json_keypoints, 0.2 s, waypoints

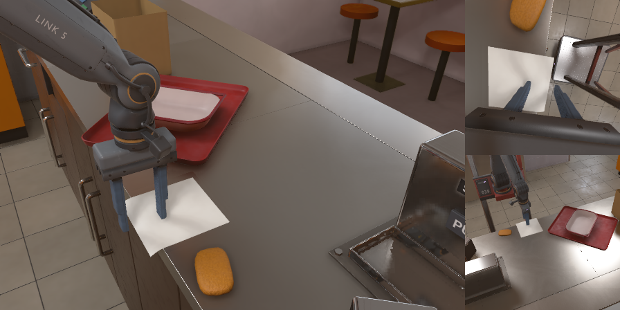R 473 89 14, -3 0 -100, -100 -4 3, 62. Camera 332 -501 550, 40 72 -56, 88 -48 1
{"arm": {"points": [476.7, 89.1, 134.3, 513.8, 90.5, 13.0, 432.0, 87.2, 15.6]}}

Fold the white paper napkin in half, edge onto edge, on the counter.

{"arm": {"points": [478.6, 88.2, 132.1, 513.9, 90.5, 10.3, 432.2, 87.2, 14.1]}}
